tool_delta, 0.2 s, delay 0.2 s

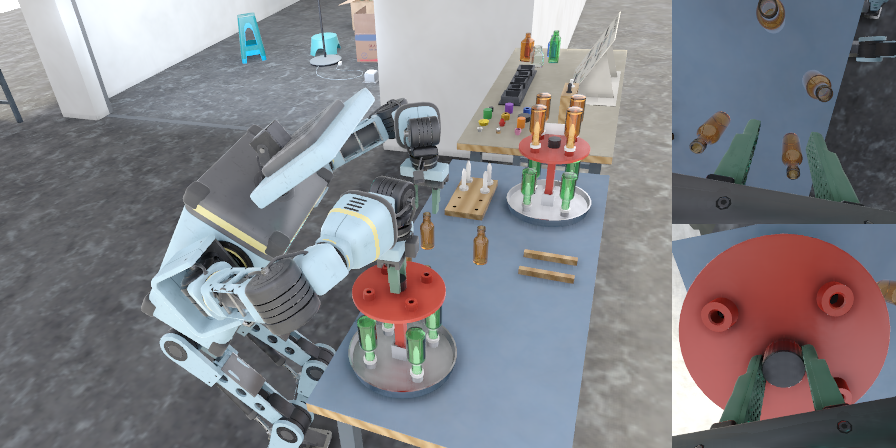R 50 763 939, 1 100 -1, 36 1 93, 34. L 148 775 1246, 0 100 0, -87 0 49, 44. Base. Camera 995, -6 54 84, 99 11 0

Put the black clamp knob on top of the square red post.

R499500502499500596491 L500500500 B500500500
